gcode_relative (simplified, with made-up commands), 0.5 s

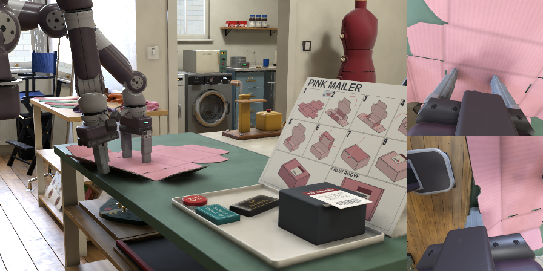R 366 -118 26, 14 0 -99, 99 6 14, 0. L 545 -17 15, 1 0 -100, 6 -100 0, 79. Base. Camera -349 -1264 357, 67 72 -18, 73 -68 0

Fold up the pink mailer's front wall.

T1 G91 G1 X22.4 Y1.5 Z26.6
T2 G91 G1 X-0.3 Y0.0 Z0.2 A0.0 B0.0 C0.0 S79.5
